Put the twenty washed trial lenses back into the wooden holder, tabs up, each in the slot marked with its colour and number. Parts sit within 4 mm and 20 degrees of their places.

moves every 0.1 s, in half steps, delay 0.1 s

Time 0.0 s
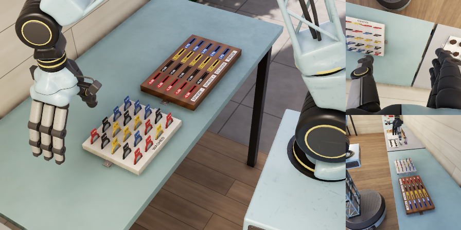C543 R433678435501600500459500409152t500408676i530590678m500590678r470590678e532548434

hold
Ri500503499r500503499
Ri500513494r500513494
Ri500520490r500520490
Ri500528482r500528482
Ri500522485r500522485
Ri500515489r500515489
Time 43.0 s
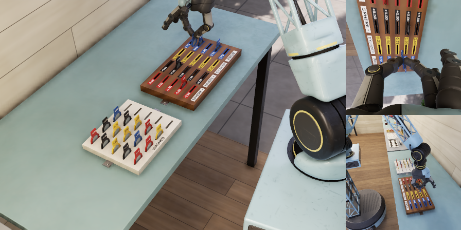C543 R511715586491599505416490553000t500487675i530600674m500509678r470595676e542571496

R546534554
R535532543503500500500
R523526526
R512518514
R505510507
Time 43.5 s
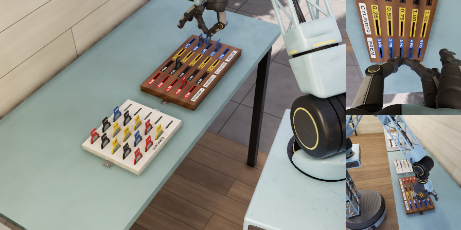C543 R523723599491599505416490553000t500487675i530599675m500509678r470595676e547580507

R502504501
R500502497
R498502499
hold
hold
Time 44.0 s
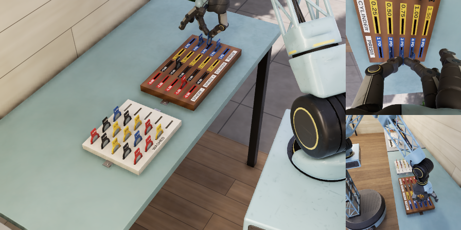C543 R524725600491599506416489553000t500487675i530599675m500509678r470595676e547581508

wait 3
R501502498
R501506498
R500512500
R500518500
R500520500
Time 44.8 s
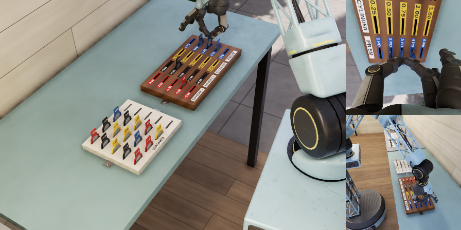C543 R524727600491599506416490553000t500487675i530599675m500509678r470595676e547582509

R500518500
R500510500
hold
hold
R498500499t500507497i500499500m500490496
R498502499t500502499m500496499
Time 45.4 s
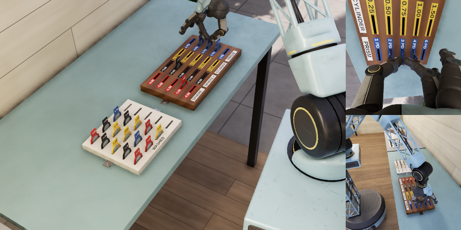C543 R524730600491599506416490553000t500487675i530599675m500509678r470595676e547584511

Rt500499500i500501500m500501500
Ri500501500
Rt500499500
Rt500499500m500501500
R500496500t500497500m500503500
R500490497t500495500m500504500
R497484488t500496500i500503498r500504498
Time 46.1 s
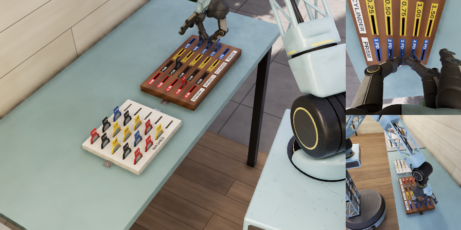C543 R524730600491599506416490553003t500485676i530599675m500512678r470595676e546583511

R491480473t500498500i500514492m500503500r500516492
R481478452i500519487r500520489e486468466
R475478435i500518487r500519488e482462455
R467484418i500513490r500514490
R464490406i500509493r500511491
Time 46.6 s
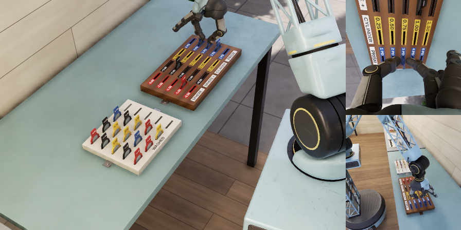C543 R520725590491599506416489553011t500482676i530615665m500516678r470613667e544576503

R461494401i500505496
R461498401r500503497
R462500402r500505496
R462502402r500505496
R461500401
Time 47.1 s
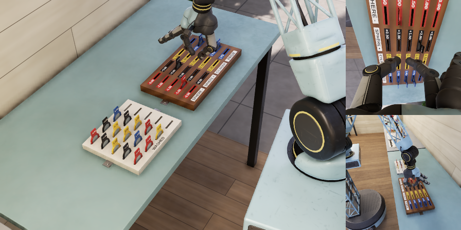C543 R510723564491599507416489553011t500482676i530624657m500516678r470621660e540566488

R461500401r500501499
R461500401i500500499
R462500402
R462500402i500501499r500502498
R462500402i500505496
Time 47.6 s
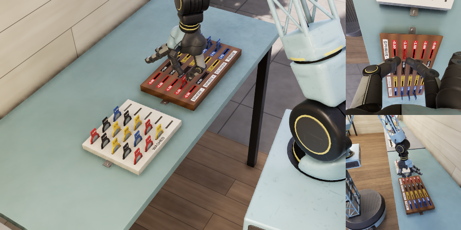C543 R500723537492599506416489553011t500482676i530622660m500516678r470623658e536559473

R461500401i500505496
R461500401i500503497
R462500402
R462500402
R464500406497500500500i500503497
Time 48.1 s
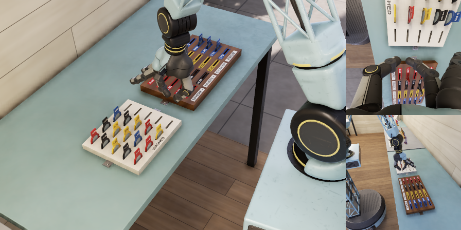C543 R489723510492599507416490553011t500482676i530623658m500516678r470623659e531554458

R467502416
R473514431
R479524446
R486528466
R494524482
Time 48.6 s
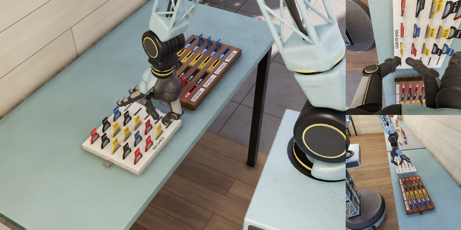C543 R481726489492599506416490553011t500482676i530623659m500516678r470623659e525554448

R498516493
R500510497
hold
hold
hold
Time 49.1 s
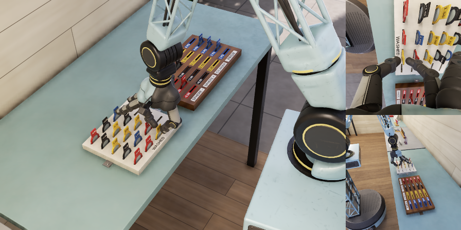C543 R480730486492600506416490553011t500482676i530623659m500516678r470623659e522556450

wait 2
R499500502t500503500i500502498m500497500r500502498
R499502502t500505500m500495500
hold
Rt500505500m500495500
Rt500505500m500495500
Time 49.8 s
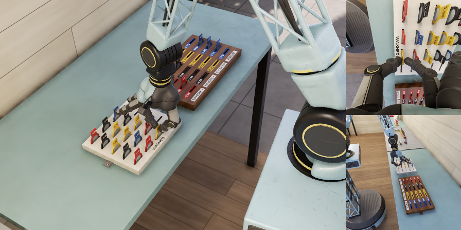C543 R480730486492600505416490553003t500486676i530622660m500512678r470622659e522556450

R500498500t500502500m500499500
R500490500t500503498i500502498m500494497r500502498
R500480500t500506497i500499501m500489494r500498501
R500468500t500509496i500495504m500485493r500494505
R502462501i500492506r500492506
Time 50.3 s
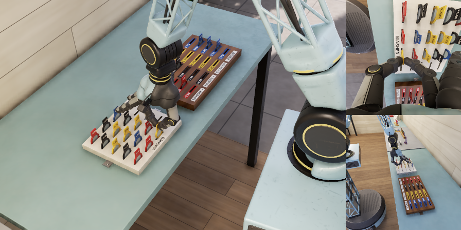C543 R480727486492600506416490553000t500487676i530620661m500509678r470619662e523554449

R509462512i500491507r500494505
R516470525i500492506r500495503
R524482544i500492505r500498501e517494508
R535494563i500496502r500498501
R542500579i500498501r500494503
